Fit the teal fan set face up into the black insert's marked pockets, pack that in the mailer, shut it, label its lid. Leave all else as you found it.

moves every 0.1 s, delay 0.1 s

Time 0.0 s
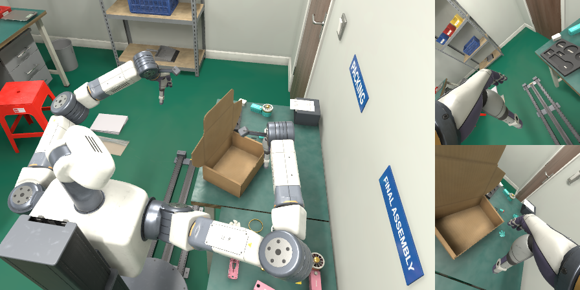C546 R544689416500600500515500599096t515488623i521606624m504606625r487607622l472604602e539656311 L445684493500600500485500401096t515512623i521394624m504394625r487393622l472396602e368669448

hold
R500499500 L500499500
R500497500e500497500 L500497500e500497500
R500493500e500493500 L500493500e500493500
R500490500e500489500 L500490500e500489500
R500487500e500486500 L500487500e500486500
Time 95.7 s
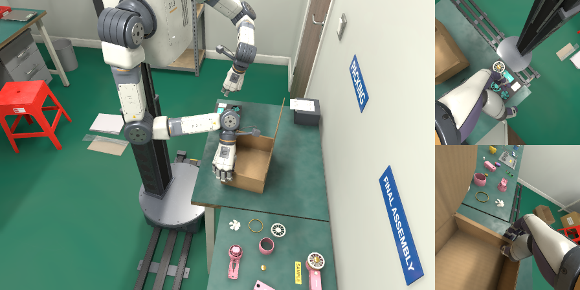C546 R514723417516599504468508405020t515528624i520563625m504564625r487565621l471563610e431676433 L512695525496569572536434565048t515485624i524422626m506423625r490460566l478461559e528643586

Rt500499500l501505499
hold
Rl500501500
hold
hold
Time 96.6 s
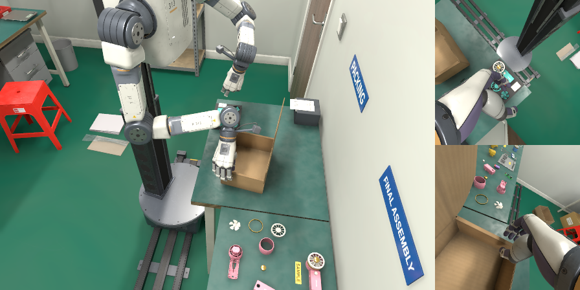C546 R514717417516599504468508405028t515525624i521568625m504568625r487568622l473571609e432676433 L512695525496569572536434565048t515485624i524422626m506423625r490460566l478461559e528643586

R500454504502499498500e507499494
R500456509504497498500e506501509
R500467520507493495500e500502520
R500481531510491493500e492501521
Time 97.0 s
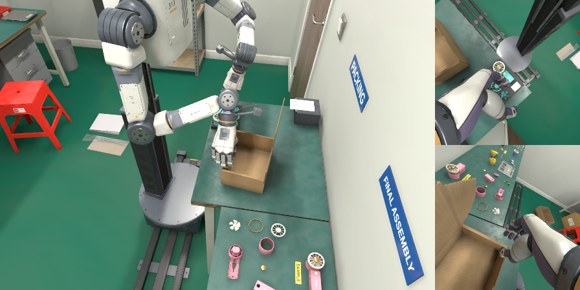C546 R514699420519598509472514405028t515525624i521568625m504568625r487568622l473571609e434676433 L512695525496569572536434565048t515485624i524422626m506422625r490460566l478461559e528643586

R503491542511491493500e491500519
R507495549511491493500e495500521
R509498552510492494500e498500523
R510498551509493495500e502500516
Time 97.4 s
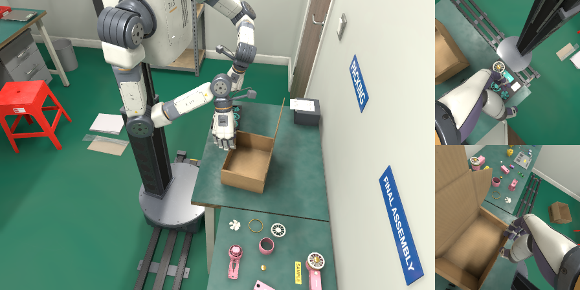C546 R516695438526593526487530406028t515525624i521568625m504568625r487568622l473571609e431676442 L512695525496569572536434565048t515485624i524422626m506423625r490460566l478461559e528643586

R508498542507495497500e505500504
R506499530505496498500e505500501
R503500515e502500502
Re500500502
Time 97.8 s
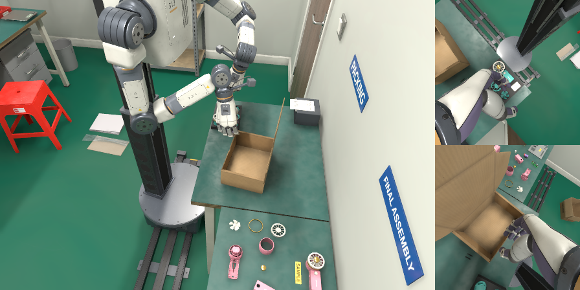C546 R519694455528589536495539408028t515525624i521568625m504568625r487568622l473571609e433676446 L512695525496569572536434565048t515485624i524422626m506422625r490460566l478461559e528643586

R500500500
R500500500
Lt500499500
Lt515491501i501490500m500495501r500500501
Lt540473494i502469495m500480502r499500517l501501506
Lt552451478i503446481m500456497r496473549l497492530
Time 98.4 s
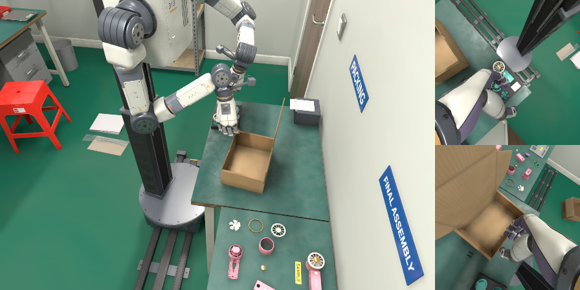C546 R519694455528589537495539408028t515525624i521568625m504568625r487568622l473571609e433676446 L512695525496569572536434565047t518483625i524420626m506422626r490460566l478461559e528643586

Lt538436461i502449474m499441485r493421546l487458544
Lt502434454i500470481m498451480r493402516l479424524
Li500489491m498473483r496425487l482429499
Lt483480487i500494493m499489491l492458483
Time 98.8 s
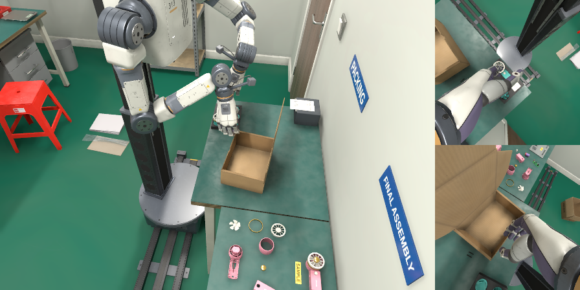C546 R519694455528589537495539408028t515525624i521568625m504568625r487568622l473571609e433676446 L512695525496569572536434565040t574417588i527363603m505361615r484392620l465423605e528643586

Lt491495499m500492492r500490491l501489492
Rt501500500i500501500 Lt497499500i500497496r500494494l502493493
Rt515505500i501511501m500505502r500502500
Rt540525492i502534498m500522504r499512502l498504500 Ll500496496
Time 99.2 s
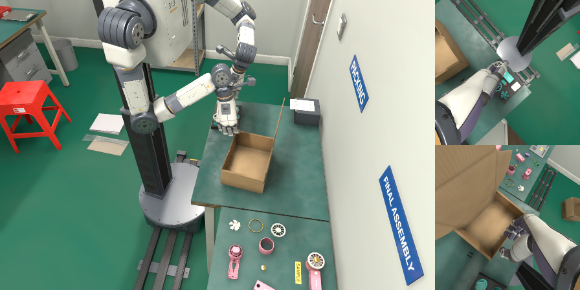C546 R519694455528589537495539408028t515525624i521568625m504568625r487568622l473571609e433676446 L512695525496569572536434565029t556396575i527357597m504348603r483358600l460381589e528643586

Rt550544477i504558485m500555498r498534501l495515498
Rt536558461i505560473m500570483r496559488l490538488
Rt503559455i503535480m501560473r497556480l490542481
Rt490539469i501515488r498536481
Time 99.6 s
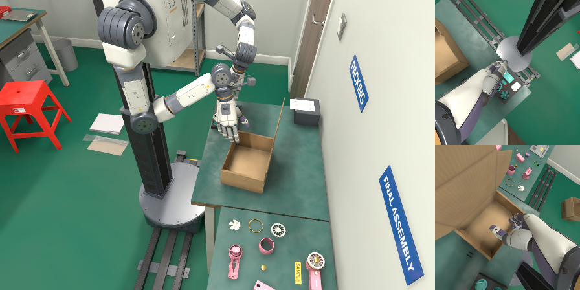C546 R519694455528589537495539408043t568565604i525624614m504620625r485603623l467588607e433676446 L512695525496569572536434565029t555396574i527357597m504347602r483355598l460377585e528643586

Rt487519486i501508492l498513489
Rt492504499m500504496r499509491l499508492
Rt496501501
L500501500500496500500
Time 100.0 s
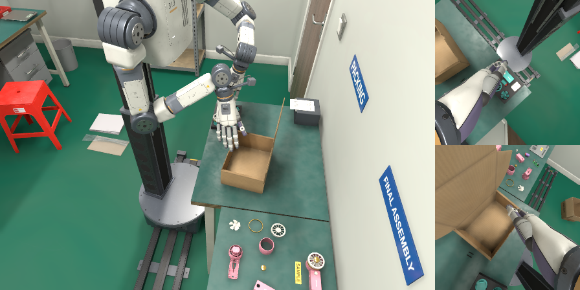C546 R519694455528589537495539408030t558603574i527642598m505653603r483640603l461619589e433676446 L512695525496569572536434565029t556396574i527357597m504347602r483355598l460377585e528643586

Rr500502498 L501502500500492500500
L501502500500487500500
L502503500500483500500
L502503500500481500500
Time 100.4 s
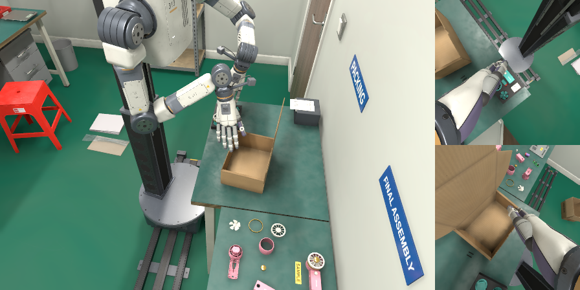C546 R519694455528589537495539408030t556604575i527644597m505654602r482645597l460623585e433676446 L512695525488569571529434569029t556396574i527357597m504347602r483355598l460377585e527643588

L502503500500481500500
L501503500500481500500
L501504501500481500500
L501503501500481500500
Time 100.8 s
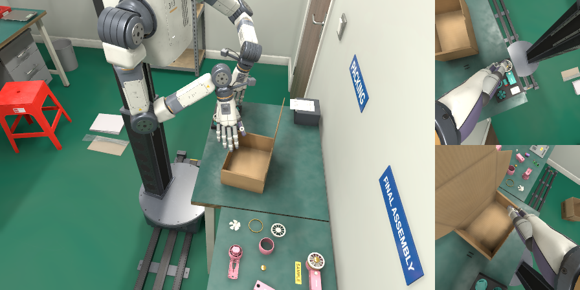C546 R519694455528589537495539408030t556604575i527644597m505654602r482645598l460623585e433676446 L512697525469569566509434574029t556396574i527357597m504347602r483355598l460377585e524642592

L501503501500481500500
L501503500500481500500
R500500502 L501503501500482500500
R498503510502499499500 L501503501500481500500
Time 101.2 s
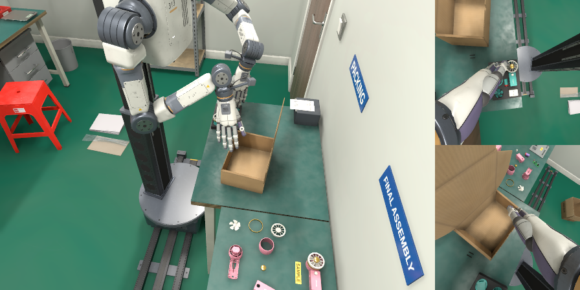C546 R519694455528589537495539408030t556604575i527644597m505654602r482645598l460623585e433676446 L512698524452569555489434574029t556396574i527357597m504347602r483355598l460377585e521641597

R496507521504497498500e491500504 L501503501500481500500
R493510535506496498500e490500497 L500503502500481500500
R491513545507495498500e488499500 L500503501500481500500
R490515550508494497500e485498508 L500504501500481500500
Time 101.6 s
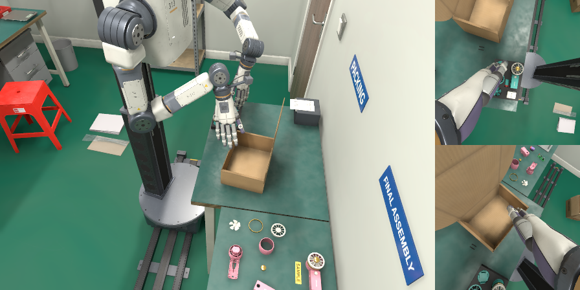C546 R517696464528586542499544410030t556604575i527644597m505654602r482645598l460623585e430676447 L511699524439569539469433568029t556396574i527357597m504347602r483355598l460377585e517638602

R491515550509494497500e485498511 L500503501500482500500
R491514550509494497500e493499502 L500503502500482500500
R491514549508494498500e495500501 L500503502500481500500
R491515549508494498500e494499507 L500504502500481500500
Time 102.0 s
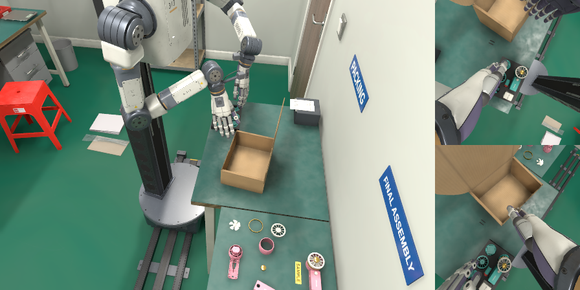C546 R513702485527579554508554416030t556604575i527644597m505654602r482645598l460623585e425676449 L511700524430569522452433557029t556396574i527357597m504347602r483355598l460377585e513636607

R491515549509494498500e498499504 L500503502500481500500
R491517547509494498500e503500498 L500503502500481500500
R492519541507494499500e503500501 L499503502500481500500
R495518525504497500500e500500503 L499503501500481500500
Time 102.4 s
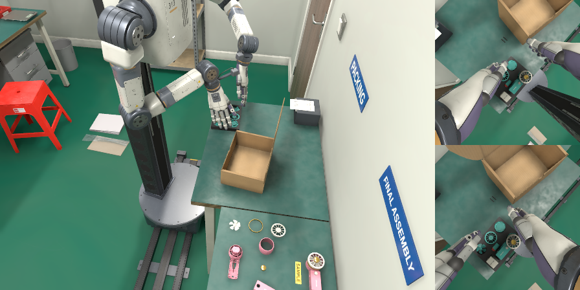C546 R509708506524572566517564425030t556604575i527644597m505654602r482645598l460623585e424675450 L511702524427569502438433541029t556396574i527357597m504347602r483355598l460377585e509632612

R498516510502499500500 L499503501500481500500
R500510501 L498503501500481500500
L498503501500481500500
L499503502500481500500
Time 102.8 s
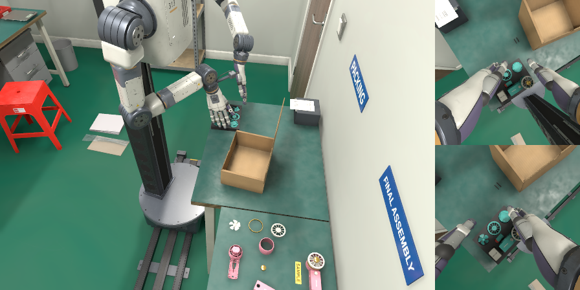C546 R507715513522569569519566428030t556604575i527644597m505654602r482645598l460623585e424675451 L511703524430569481429433523029t556396574i527357597m504347602r483355598l460377585e505629616

L499503501500482500500
L499504501500481500500
L498504501500481500500
L497503501500481499500
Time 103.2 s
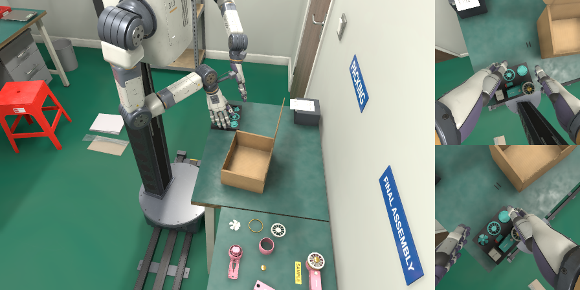C546 R507715513522569569519566428030t556604575i527644597m505654602r482645598l460623585e424675451 L510705524437569463426433502029t556396574i527357597m504347602r483355598l460377585e502627618

L497503501500481500500
L497503501500481500500
L498503501500481500500
L498503501500481500500
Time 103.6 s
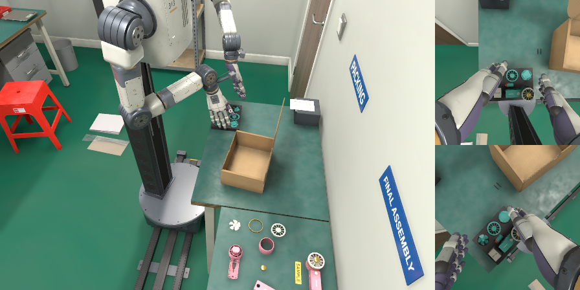C546 R507715513522569569519566428030t556604575i527644597m505654602r482645598l460623585e424675451 L510706524450569447427434482029t556396574i527357597m504347602r483355598l460377585e497626620

L498504501500481500500
L497504501500481500500e487507500
L497504500500481500500
L497504500500481500500
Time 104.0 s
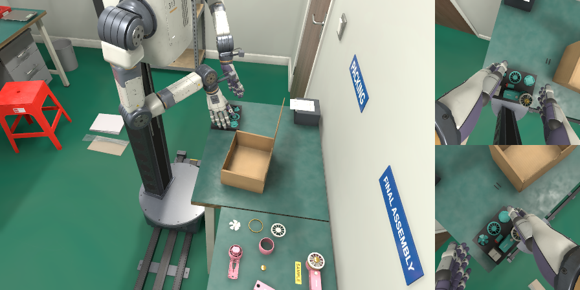C546 R507715513522569569519566428030t556604575i527644597m505654602r482645598l460623585e424676451 L509707524467569436435434463029t556396574i527357597m504347602r483355598l460377585e491628621

L497504500500481500500
L497504500500481500500
L497505500500481500500
L497507499500481500500
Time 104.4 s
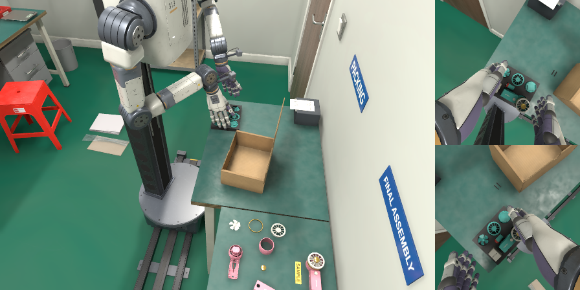C546 R508715513522569569519566428030t556604575i527644597m505654602r482645598l460623585e424676451 L509709523486569429448434446029t556396574i527357597m504347602r483355598l460377585e483634620

L497508499500482500500e469518490
L498511499500488500500e470516489
L499514500500494500500e479512491
L500510500e490506495
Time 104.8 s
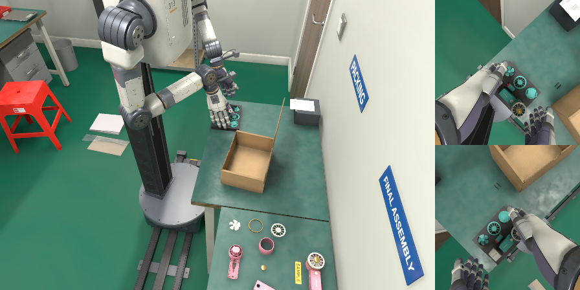C546 R507715513522569569519566428030t556604575i527644597m505654602r482645598l460623585e424675451 L509712523503569427462433436029t556396574i527357597m504347602r483355598l460377585e471640616

Le498502498
hold
hold
R500504500 L500504499
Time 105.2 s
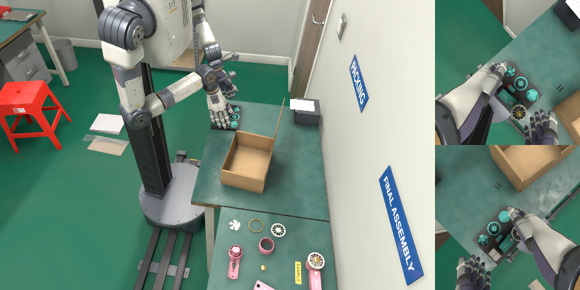C546 R508715513522569569519566428030t556604575i527644597m505654602r482645598l460623585e424676451 L509715523504569427463433435029t556396574i526357597m504347602r483355598l460377585e468642615

R501509501500502500500 L500510499500499500500
R502516502500503500500 L501516498500498500500
R502519504500503500500e505500497 L502519498500497500500
R502515506500503500500e509501494 L501515495
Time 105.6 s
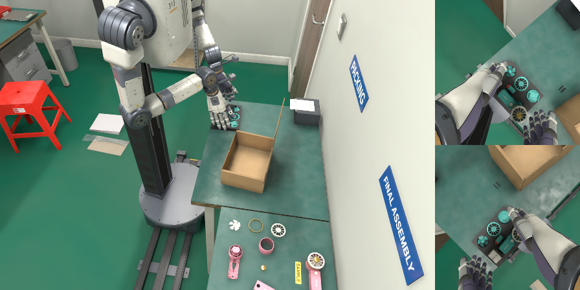C546 R508718513524569568517566427030t556604575i527644597m505654602r482645598l460623585e424675452 L509719523505569427464433435029t556396574i526357597m504347602r483355598l460377585e467644613

R502508507e510501496 L500509493
R501503509e509501499 L499503491
R501501509e510501499 L499501492
R501499508m500497503e509501498 L499500493500499500500
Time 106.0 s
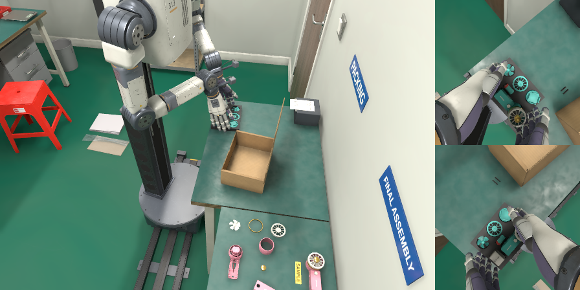C546 R509723516526569568515566427030t556604575i527644597m505654602r482645597l460623585e428676450 L509723520506569428465433434030t556396574i527357597m504346601r483355598l460377585e465648609

R501499507m500497503e508501497 L499500494m500501501
Rm500497502e505500498 L499500495
Rm500498502 Lm500503504
R500499504m500497503r500497504 Lr500504505
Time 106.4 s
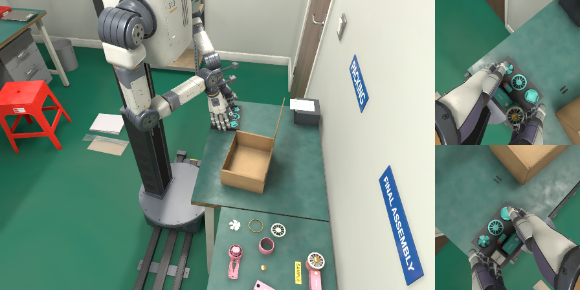C546 R509723518525570567515565426031t556604575i527644596m504655600r482648594l460623585e431676449 L509723519507570429466434433031t556396574i527356596m504344598r482352593l460377585e465650608

Rm500498502r500496505 Lm500504505r500505506
Rm500497503r501494506 L499499497i500500501m500505506
R501495503i499499501r501494507 L499496497r500506507
R501491503 L499491496m500505506r501507508
R502484503i499499501m501498503e507501495 L500484495i501500499m501506507r501507508
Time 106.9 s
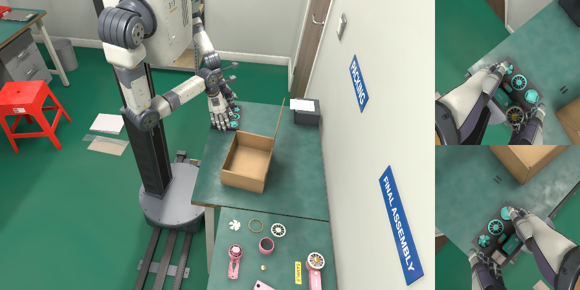C546 R509723518525570567515565426031t556604575i527644596m504655599r482647594l460623585e431676449 L509723519507570429466435433031t556396574i527356597m504344599r482353594l460377585e464650608

R503477502i500499501r501493508e513501490 L502478494i500499498r501507508
R507471499m501496505e514501492 L506473491r501508508
R510469495r501492509e511500497 L509470488i500499498m501506506r501508508
R511469492m501495506r501491509e509500498 L510469484498501500500i500498497m501506506
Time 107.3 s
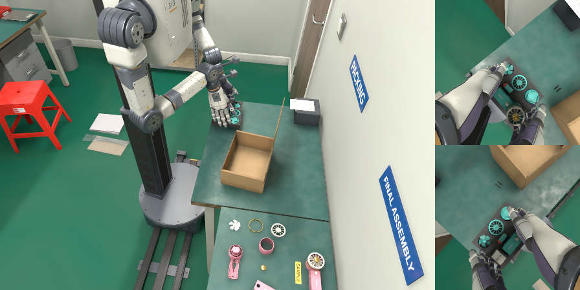C546 R510715517526570566515565425031t556604575i527643597m504656599r482648594l460623585e436676447 L510715518507570429466435432029t556396574i527358599m504345601r482354596l460377585e466649608

R511469488502500499500i500501499m501495506r501491510e508500496 L510470479i500498497m501506506r501507508
R510473481502501499500m501495506e505500491 L508474472i500498497r501508508
R508478474503502499500m501494507e502500486 L507478465497502501500i500498496
R507484469503502500500r501491510e499500482 L506483459497503501500r501508508
